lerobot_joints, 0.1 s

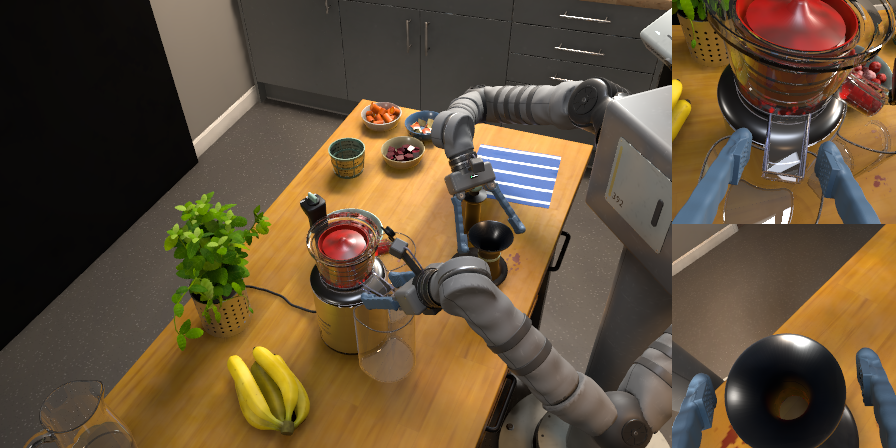R joints 34 61 -28 136 -100 88 -61, 339 -127 128, -7 73 -68, 100 9 0, 123. L joints 59 20 -37 97 -141 97 -39, 624 -12 198, 33 -69 -64, -90 -44 0, 58. Camera 847 754 1119, -14 -72 -68, -96 27 -9
{"right_j1.pos": 34.0, "right_j2.pos": 61.3, "right_j3.pos": -28.2, "right_j4.pos": 135.6, "right_j5.pos": -99.6, "right_j6.pos": 88.2, "right_j7.pos": -60.8, "right_grip.pos": 99, "left_j1.pos": 59.2, "left_j2.pos": 20.2, "left_j3.pos": -36.7, "left_j4.pos": 97.3, "left_j5.pos": -141.0, "left_j6.pos": 96.7, "left_j7.pos": -39.1, "left_grip.pos": 47}

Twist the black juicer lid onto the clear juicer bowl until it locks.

{"right_j1.pos": 34.0, "right_j2.pos": 61.3, "right_j3.pos": -28.2, "right_j4.pos": 135.6, "right_j5.pos": -99.6, "right_j6.pos": 88.2, "right_j7.pos": -60.8, "right_grip.pos": 67, "left_j1.pos": 59.2, "left_j2.pos": 20.2, "left_j3.pos": -36.7, "left_j4.pos": 97.3, "left_j5.pos": -141.0, "left_j6.pos": 96.7, "left_j7.pos": -39.0, "left_grip.pos": 15}
